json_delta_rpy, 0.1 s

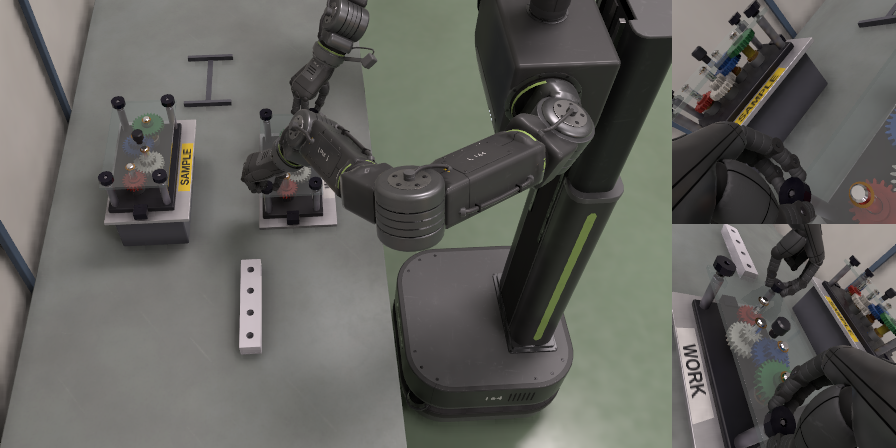R 442 -83 94, 0 0 -100, 80 61 0, 16, tips 6 24 104, 20 51 105, 6 55 105, -8 34 50, -18 34 45. L 536 103 95, 0 0 -100, -97 26 0, 15, tips 19 -24 104, 27 -51 105, 7 -52 105, -8 -34 50, -18 -33 45. Base. Camera 457 999 1173, -3 -60 -80, -100 5 0

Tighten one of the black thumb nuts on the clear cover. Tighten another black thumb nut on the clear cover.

{"right": {"rotation": {"roll": 0.0, "pitch": 0.0, "yaw": -1.4}, "grip": 0.02}, "left": {"position": {"x": -0.4, "y": -0.6, "z": 0.2}, "rotation": {"roll": 0.1, "pitch": -0.1, "yaw": -1.6}, "grip": 0.01}}
